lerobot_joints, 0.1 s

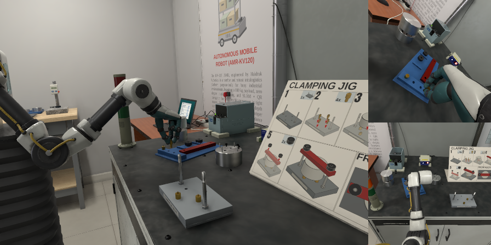R joints 28 16 103 23 -88 -11, 562 -287 54, 8 -4 -100, 96 27 6, 2, tips 15 38 124, 24 53 125, 6 58 125, -10 43 56, -22 42 51. Torso joints 362. Base. Camera 221 -1089 282, 44 88 -19, 89 -46 -6
{"j1.pos": 28.2, "j2.pos": 15.6, "j3.pos": 102.7, "j4.pos": 22.8, "j5.pos": -88.2, "j6.pos": -10.8, "grip.pos": 3, "thumb_x.pos": 15.4, "thumb_y.pos": 38.3, "thumb_z.pos": 123.8, "index_x.pos": 23.8, "index_y.pos": 53.1, "index_z.pos": 124.9, "middle_x.pos": 5.9, "middle_y.pos": 58.4, "middle_z.pos": 125.4, "ring_x.pos": -10.4, "ring_y.pos": 42.8, "ring_z.pos": 55.9, "little_x.pos": -21.9, "little_y.pos": 42.0, "little_z.pos": 51.0, "t1.pos": 361.9, "forward.pos": 0.0, "left.pos": 0.0, "turn_left.pos": 0.0}

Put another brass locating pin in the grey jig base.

{"j1.pos": 27.4, "j2.pos": 26.5, "j3.pos": 102.0, "j4.pos": 33.4, "j5.pos": -85.7, "j6.pos": -9.1, "grip.pos": 0, "thumb_x.pos": 16.4, "thumb_y.pos": 51.3, "thumb_z.pos": 118.8, "index_x.pos": 22.8, "index_y.pos": 48.1, "index_z.pos": 123.0, "middle_x.pos": 5.9, "middle_y.pos": 49.4, "middle_z.pos": 121.3, "ring_x.pos": -10.7, "ring_y.pos": 42.7, "ring_z.pos": 55.7, "little_x.pos": -21.6, "little_y.pos": 42.0, "little_z.pos": 51.0, "t1.pos": 361.8, "forward.pos": 0.1, "left.pos": 0.1, "turn_left.pos": 0.0}
